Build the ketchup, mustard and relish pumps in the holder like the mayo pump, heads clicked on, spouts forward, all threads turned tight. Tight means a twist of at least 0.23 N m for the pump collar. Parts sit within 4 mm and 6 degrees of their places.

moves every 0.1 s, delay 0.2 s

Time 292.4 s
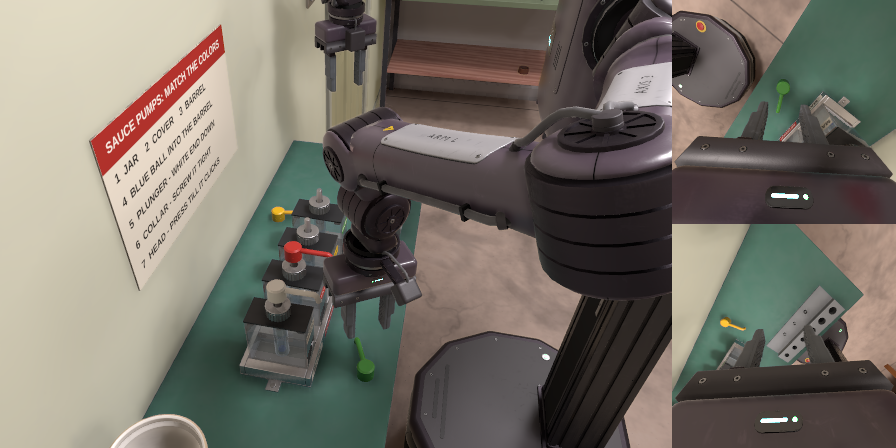C539 R505616508499600499580501560051e568520542 L510652372500600500406500466041e540550313

R507496531501472500500e513501508 L500517500
R506497526500475500500e510498505 L501511501
R504496521500480500500
R504497516500485500500 L501501500
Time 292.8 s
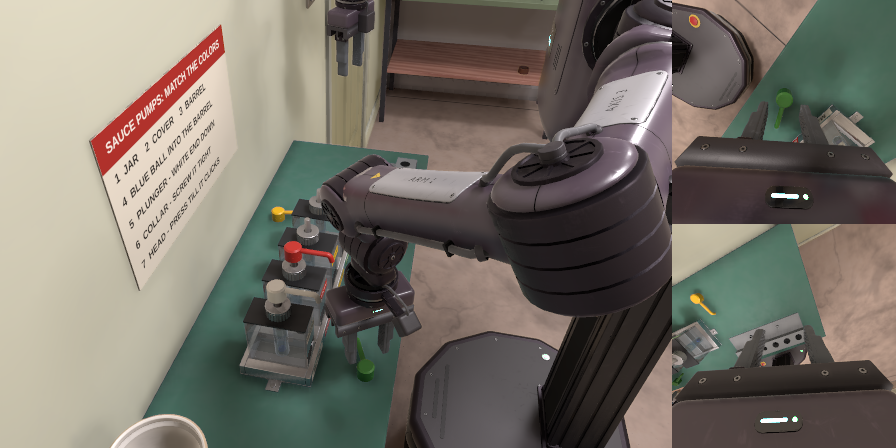C539 R508615521500600500548500587051e574521547 L511661372500600500406500465041e538553315

R504498511500489500500
R502498507501493500500e501504502
R501499503501497500500e499504501
R501500501500499500500
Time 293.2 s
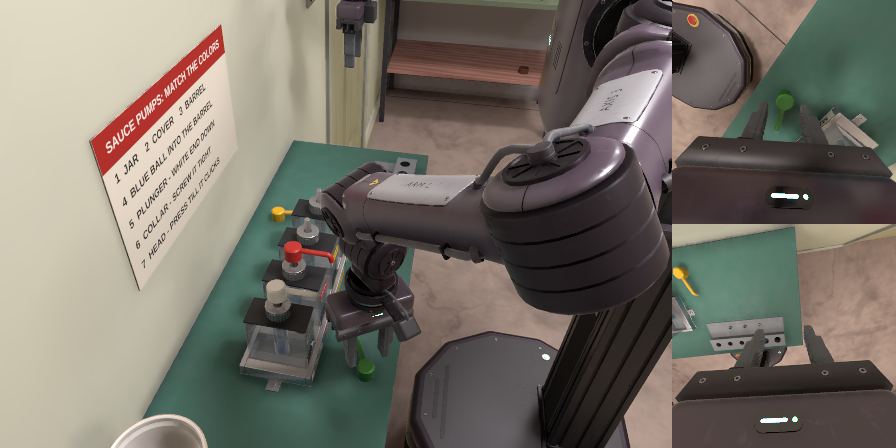C539 R509614528500600499525501597051e578521548 L511663372500600500406500465041e537553315

hold
hold
hold
hold
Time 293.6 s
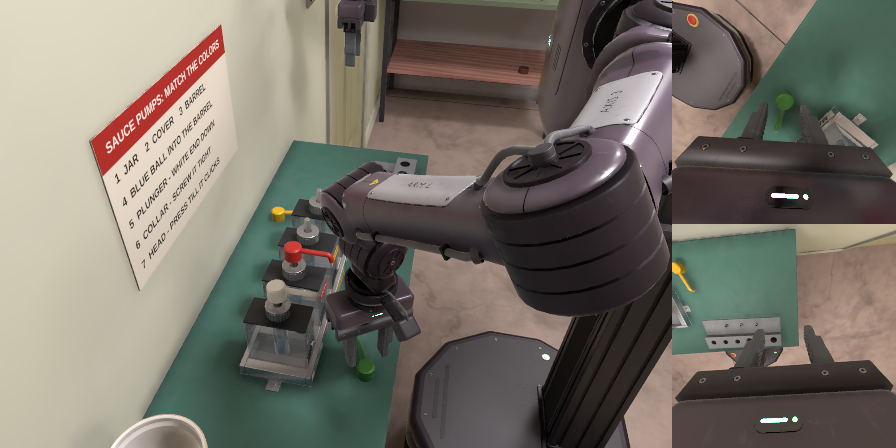C539 R509614529500600500522500597051e578522549 L511663372500600500406500465041e537554315

L501499499500499500500
hold
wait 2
L501505500
L500511499
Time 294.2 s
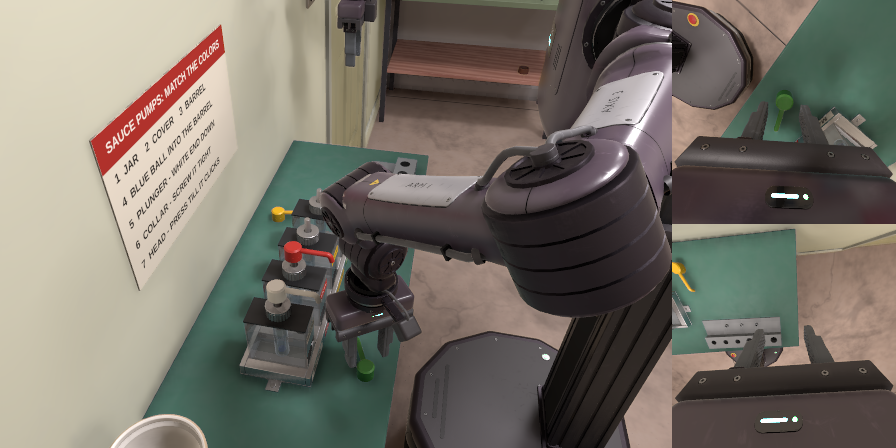C539 R509614529500600500522500597051e578522549 L511663372500600500407500464041e537554315

L500516499500500501500e497510503
L501518500
L502515500
L501509500
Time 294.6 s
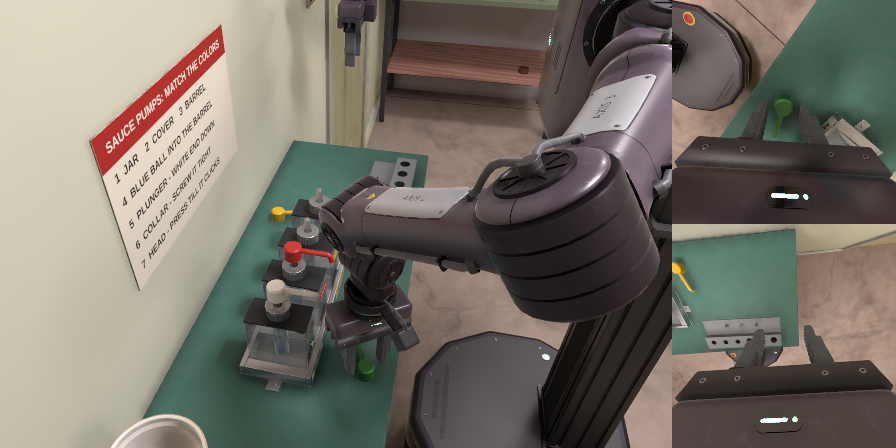C539 R509614529500600500522500597051e578522549 L511669371500600500407500464041e536557316

L501504500
L501501500
hold
hold
